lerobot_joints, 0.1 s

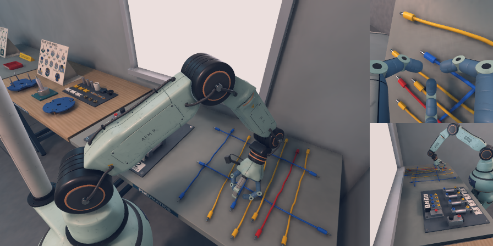R joints 33 48 89 -10 69 -19, 328 -290 41, -52 8 -85, 84 -13 -53, 30, tips 0 -23 133, 19 12 133, -20 11 133. Torso joints 303. Base. Camera -120 -369 693, 65 46 -60, 57 -82 -1
{"j1.pos": 33.0, "j2.pos": 47.6, "j3.pos": 88.6, "j4.pos": -10.5, "j5.pos": 68.5, "j6.pos": -18.7, "grip.pos": 21, "thumb_x.pos": 0.0, "thumb_y.pos": -23.3, "thumb_z.pos": 132.6, "index_x.pos": 19.5, "index_y.pos": 11.7, "index_z.pos": 132.6, "middle_x.pos": -19.6, "middle_y.pos": 11.1, "middle_z.pos": 132.5, "t1.pos": 303.5, "forward.pos": 0.0, "left.pos": 0.0, "turn_left.pos": 0.0}

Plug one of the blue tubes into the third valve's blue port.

{"j1.pos": 32.6, "j2.pos": 47.0, "j3.pos": 91.9, "j4.pos": -12.4, "j5.pos": 65.2, "j6.pos": -20.0, "grip.pos": 21, "thumb_x.pos": 0.0, "thumb_y.pos": -23.2, "thumb_z.pos": 132.5, "index_x.pos": 19.4, "index_y.pos": 11.3, "index_z.pos": 132.1, "middle_x.pos": -19.6, "middle_y.pos": 11.0, "middle_z.pos": 132.1, "t1.pos": 303.5, "forward.pos": 0.0, "left.pos": -0.2, "turn_left.pos": 0.0}
